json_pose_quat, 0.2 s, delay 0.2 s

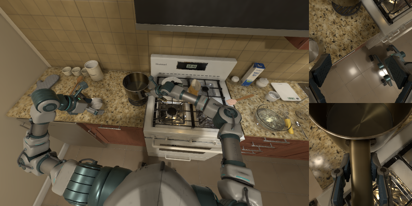R 594 168 209, 35 62 -71, 87 -49 0, 31. L 334 381 350, 49 -28 -82, -48 -87 1, 96. Base. Camera 62 22 872, 56 11 -82, 20 -98 0
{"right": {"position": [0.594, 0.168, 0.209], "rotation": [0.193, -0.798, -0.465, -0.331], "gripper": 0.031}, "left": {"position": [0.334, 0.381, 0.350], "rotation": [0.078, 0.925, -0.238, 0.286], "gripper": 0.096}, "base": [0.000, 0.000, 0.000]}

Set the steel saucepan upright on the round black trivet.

{"right": {"position": [0.601, 0.176, 0.149], "rotation": [0.206, -0.789, -0.460, -0.352], "gripper": 0.000}, "left": {"position": [0.333, 0.380, 0.351], "rotation": [0.078, 0.925, -0.238, 0.287]}}
